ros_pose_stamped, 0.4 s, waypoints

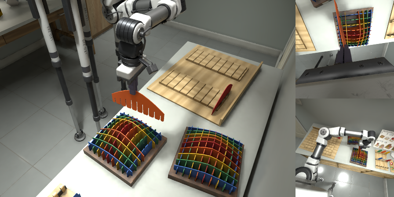R 616 -403 1098, 0 0 -100, 5 -100 0, 1. Base. Camera 965 -888 1631, -37 62 -69, 85 52 1
pose: {position: {x: 0.6163, y: -0.4031, z: 1.0977}, orientation: {x: 1.000, y: 0.026, z: 0.002, w: 0.001}}
gripper: {position: 0.0008}
base: {forward: 0.0000, left: 0.0000, turn_left: 0.000}

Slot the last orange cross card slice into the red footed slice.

pose: {position: {x: 0.5976, y: -0.4383, z: 1.0904}, orientation: {x: 0.999, y: -0.037, z: 0.003, w: 0.002}}
gripper: {position: 0.0005}
